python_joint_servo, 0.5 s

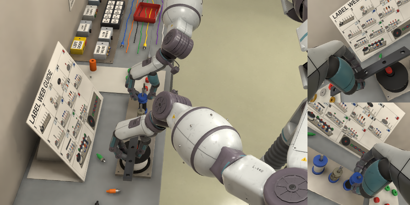R joints 91 42 -106 125 33 -78 96, 564 -57 955, 0 0 -100, 100 -1 0, 30, tips 23 32 153, 34 83 155, 9 81 154. L joints 85 73 -91 129 42 -62 69, 565 284 1015, 0 -2 -100, -100 1 0, 20, tips 21 -37 153, 29 -78 155, 6 -78 154. Torso joints 551. Base. Camera 438 1240 2088, 5 -74 -67, -100 -8 2
right.servo_j([1.589, 0.725, -1.842, 2.189, 0.570, -1.361, 1.680])
right.gripper.move(0.030)
right.move_thumb(0.023, 0.032, 0.153)
right.move_index(0.034, 0.083, 0.155)
right.move_middle(0.009, 0.081, 0.154)
left.servo_j([1.487, 1.275, -1.591, 2.259, 0.728, -1.080, 1.205])
left.gripper.move(0.020)
left.move_thumb(0.021, -0.037, 0.153)
left.move_index(0.029, -0.078, 0.155)
left.move_middle(0.006, -0.078, 0.154)
torso.move(0.551)
base.move(0.000, 0.000, 0.000)

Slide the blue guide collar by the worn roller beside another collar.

right.gripper.move(0.046)
right.move_thumb(0.023, 0.024, 0.153)
right.move_index(0.034, 0.091, 0.155)
right.move_middle(0.009, 0.091, 0.154)
left.servo_j([1.487, 1.276, -1.591, 2.259, 0.729, -1.080, 1.205])
left.gripper.move(0.005)
left.move_thumb(0.023, -0.057, 0.146)
left.move_index(0.029, -0.063, 0.150)
left.move_middle(0.006, -0.071, 0.152)
